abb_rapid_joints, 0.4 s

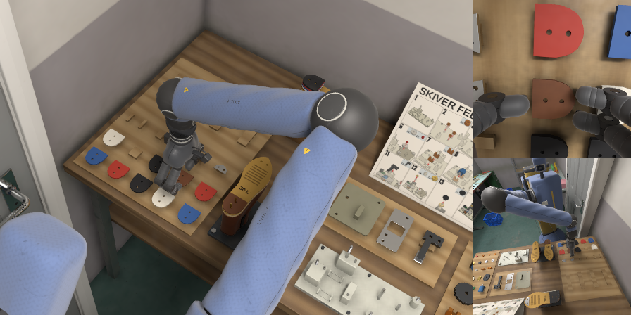R joints 121 18 -125 111 -58 19 15, 700 -30 27, 0 0 -100, -96 28 0, 49, tips 0 -36 159, 15 35 160, -15 34 160. Torso joints 500. Base. Camera -167 -329 1384, 58 10 -81, 28 -96 8
MoveAbsJ [121.1,18.2,-124.9,110.8,-57.8,19.1,15.1], vmax, fine, tool0;
g_MoveTo 48.6;
Set_thumb [0.0,-36.5,158.8];
Set_index [15.2,34.8,159.8];
Set_middle [-15.2,34.4,159.9];
Set_torso [499.6];
Set_base [0.0,0.0,0.0];

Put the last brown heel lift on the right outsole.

MoveAbsJ [120.5,18.2,-125.2,110.8,-57.4,18.4,15.2], vmax, fine, tool0;
g_MoveTo 49.2;
Set_thumb [0.0,-36.0,158.8];
Set_index [15.2,34.9,159.7];
Set_middle [-15.2,34.5,159.8];
